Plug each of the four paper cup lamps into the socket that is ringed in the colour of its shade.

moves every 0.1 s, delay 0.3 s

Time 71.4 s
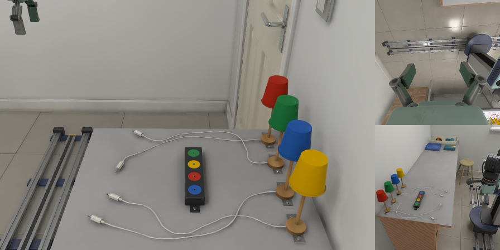C534 R385589507500600500499500400096e377542486

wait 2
R500501500e501501500
Re500500500
Re500499499
Re499499500
Re499498499
Re500498499
Re500498499
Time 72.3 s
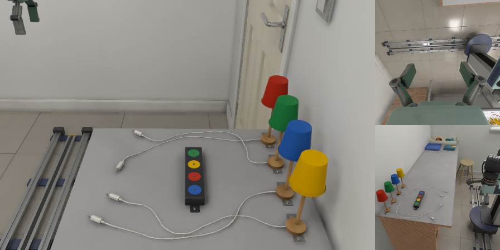C534 R385589507500600500499500400096e377542486

Re500498499
Re500497499
Re500497499
Re500497499
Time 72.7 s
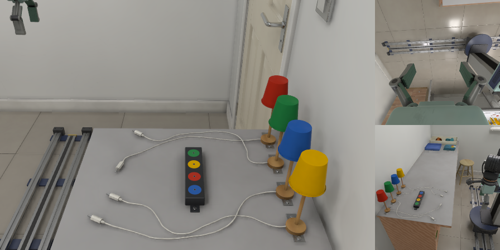C534 R385589507500600500499500400096e377541486

Re499496499
R500500500e499497499
Re500498499
R500499500e499498500
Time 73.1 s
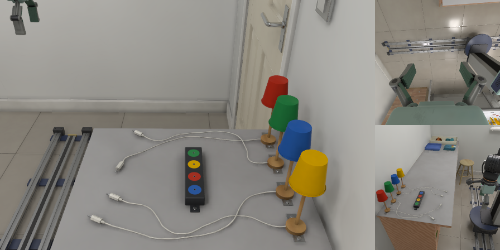C534 R385589507500600500499500400096e377541485

hold
hold
hold
hold
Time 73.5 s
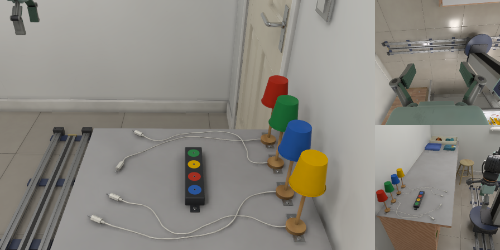C534 R385589507500600500499500400096e377540485

R507501498500502501460
R514503496500504503460
R528508493500507504460
R540513491500509505460
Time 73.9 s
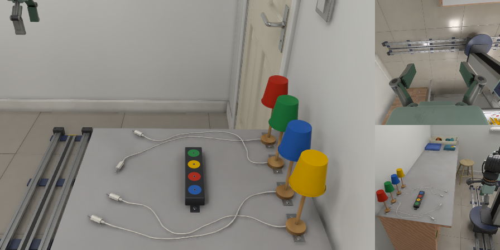C534 R385589507500600500499500400096e377540485

R551518488501510505460
R559523486501510506476
R564527484501509506500
R565531483501509506500
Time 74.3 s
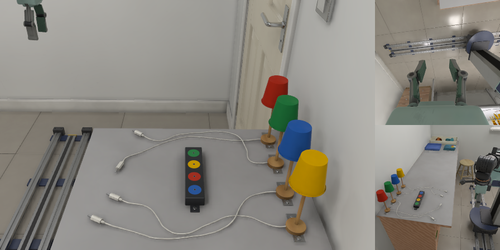C534 R394592505496600500492500400056e384541484

R564534483501510505500
R562537484501510505500
R560540484501510505500
R559543485502510505500
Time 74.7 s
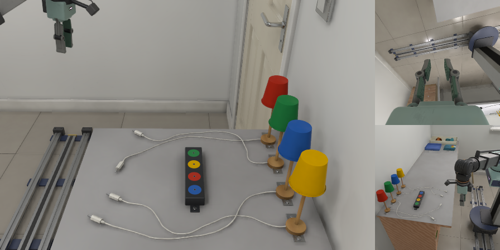C534 R414600501489599502482500402032e404548480

R557546485502510505500
R554549486502510505500
R551551487502510505500
R548554488502510505500
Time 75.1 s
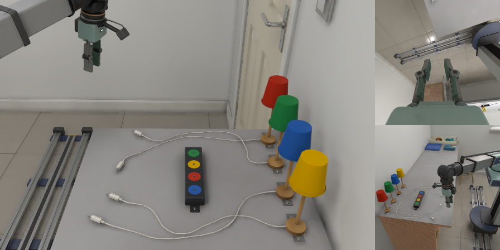C534 R433613496484599505471500404032e424559474

R545557488502510505500
R541559489503510505500
R535560491503510505500
R530558492503510505500
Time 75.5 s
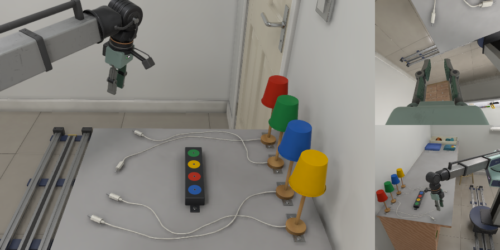C534 R449629492479597509461500408032e442574469

R522551494503509505500
R517543496503509504500
R511531497503509504500
R507522498502508503500
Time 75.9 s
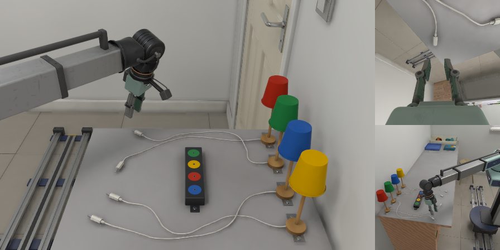C534 R460648489474596514451500413032e455591464

R504513499502506503500
hold
R501504500
R500502500500501500500
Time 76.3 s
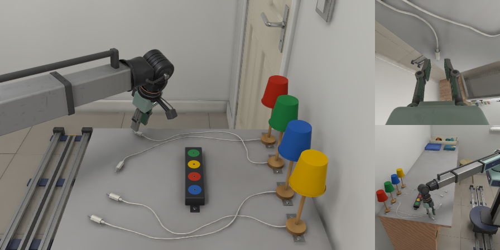C534 R464658488471594520443500418032e461602461

hold
R500500500
hold
hold
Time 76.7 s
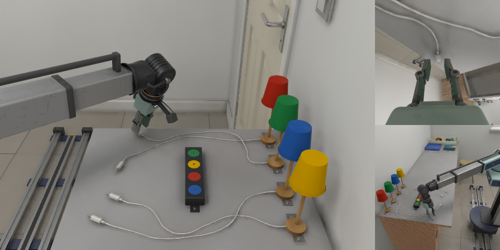C534 R464659488471593521441500419032e462604460

R499503500504500505500
R499508499508500511500
R499512499510500514500
R500514499510499514500
R500513499508500510500
R500511499
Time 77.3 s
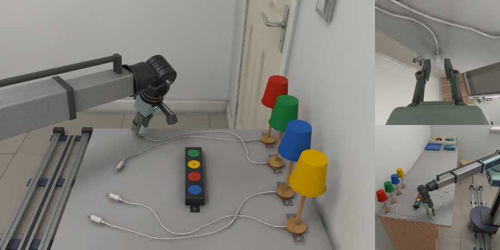C534 R464660488467591524441500419032e463606459

R500507500502500502500
R500503500
hold
R500501500500500500468
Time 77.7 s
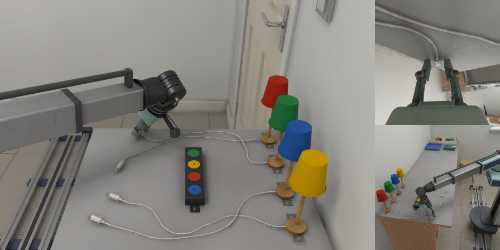C534 R464664488456584532441500419032e469613454

hold
hold
hold
hold
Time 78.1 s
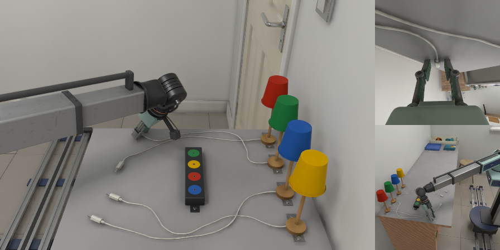C534 R464665488456584532441500419032e469614454

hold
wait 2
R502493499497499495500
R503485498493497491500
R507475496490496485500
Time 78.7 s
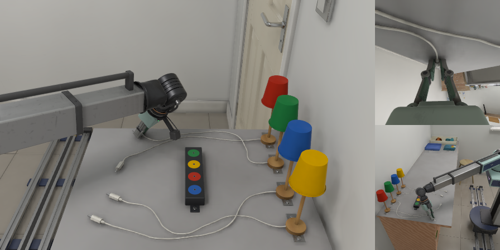C534 R464665488456584532441500419013e469614454

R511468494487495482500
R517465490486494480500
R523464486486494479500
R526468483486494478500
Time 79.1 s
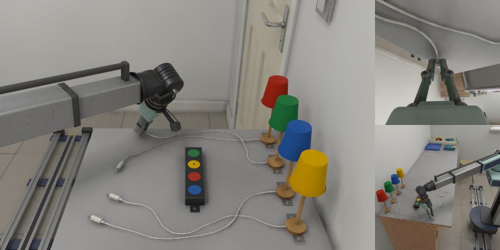C534 R465660487464590525444500417013e467609456

R528472481487494478500
R529476480487494477500
R531480479487494477500
R531483478487494477500
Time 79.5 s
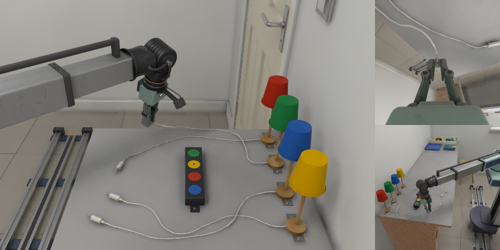C534 R472650483484598509449500414013e463595461

R531486478488494477500
R531490477488494476500
R530494477489494476500
R530497477489494476500
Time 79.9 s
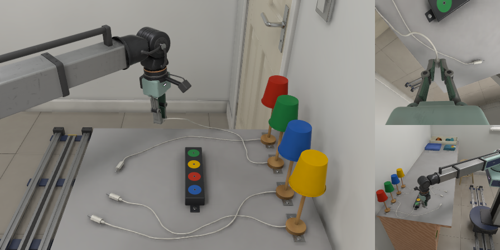C534 R482643476509600496455500411013e459588462

R530500477490494476500
R529504477490493476500
R528508478490493476500
R525513479491494476500
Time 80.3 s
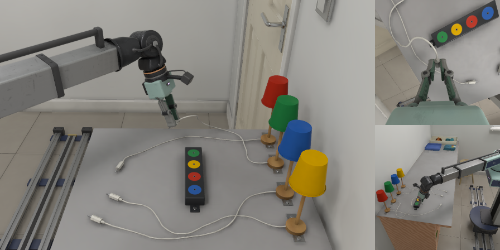C534 R491641469534593485461500408013e454588461

R521517482491494475500
R515519486492494476500
R508520491493494477500
R503517495494495480500
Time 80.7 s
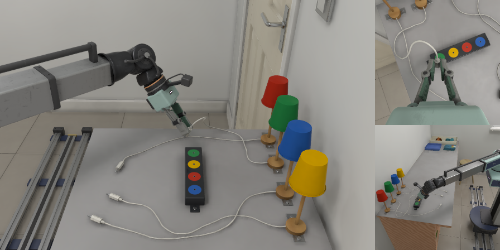C534 R500644462558579480467500405013e449597457

R499513498495496483500
R498509500497497488500
hold
R499503500
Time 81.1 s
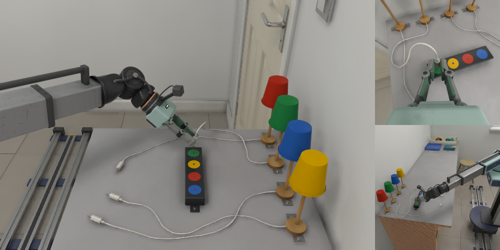C534 R503650459576561478473500404013e443611454

hold
hold
hold
R500503500499500497500
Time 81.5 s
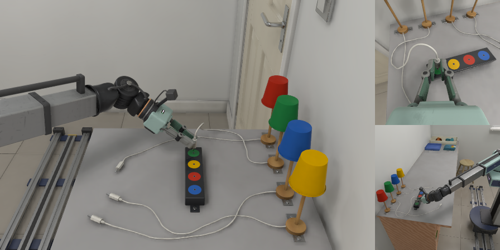C534 R503652459581554479475500403013e439617454

R499507501499500494500
R499510501
R499511501
R500512500
R500512500
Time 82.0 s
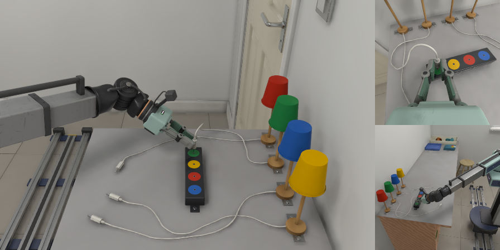C534 R503652459583552479475500403013e438619454

R500514500
R500515499
R500514499
hold
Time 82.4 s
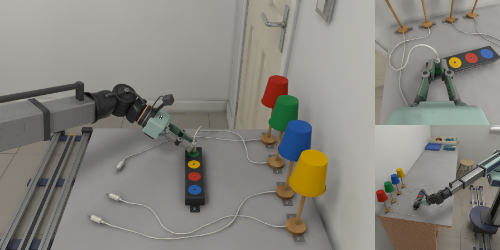C534 R502655460585549479475501403013e437623454

R501510500
hold
hold
R501504500
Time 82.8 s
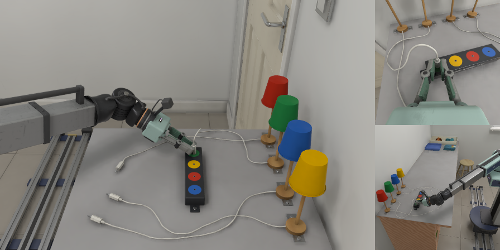C534 R502657459585548479475501403013e437626454

R501500500
R501499500
hold
hold
hold
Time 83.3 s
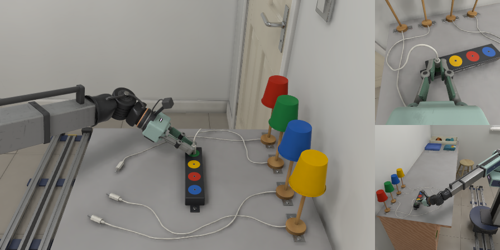C534 R502657460585549479475501403013e437625454

hold
R500499500500500499519
hold
hold
R500500500500500500500
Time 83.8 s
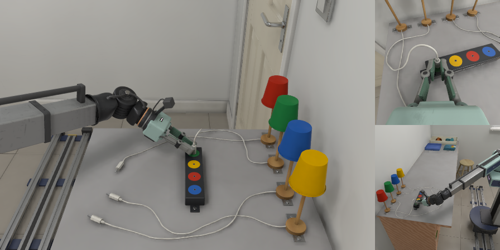C534 R502657459584550478475500403013e437624454

hold
hold
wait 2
R498497499501496504500
R495494499502492508500
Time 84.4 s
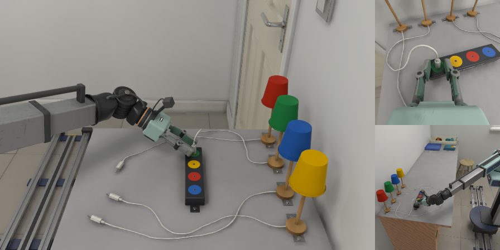C534 R502657460584549478475501403032e437624454

R490490499503487512500
R485486500503484515500
R480483500502482516500
R476482499501481517500
R474483498501481518500
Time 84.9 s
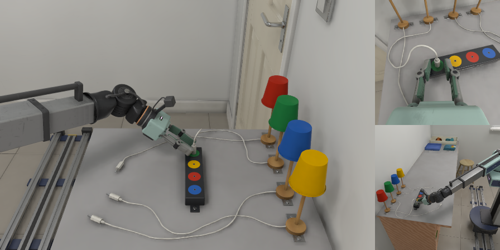C534 R501656459582555485481500402032e437620451

R472485498500481518500
R471487497499481518500
R471489496498480518500
R471490495497480518500
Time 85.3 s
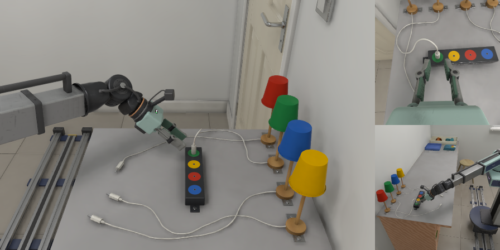C534 R494651459572569501501500400032e435609442

R471493494496480518500
R471494494495481517500
R471496493494481517500
R471498493493481517500
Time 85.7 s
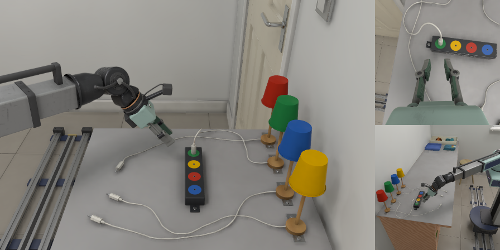C534 R485647457556582513521501402032e435599434

R472500493492481517500
R472502493491481516500
R473504493491481516500
R473506493490481515500
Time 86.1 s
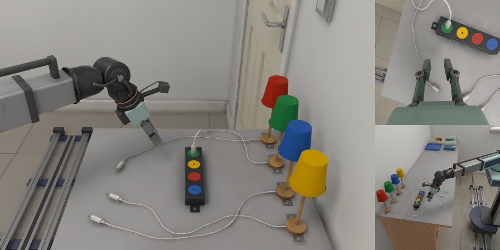C534 R476645455537591517541500409032e436593430

R474508494489481515500
R475510494488481514500
R476512494488481513500
R477515495487481512500
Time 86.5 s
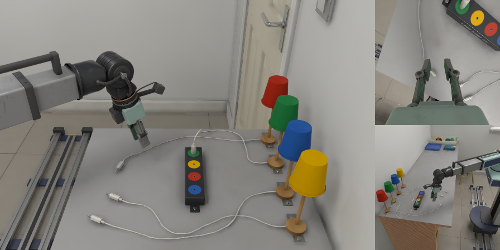C534 R468646453517598513559500419032e438591430

R479517495486481512500
R481518496485481511500
R485518497485481511500
R489517498485481510500
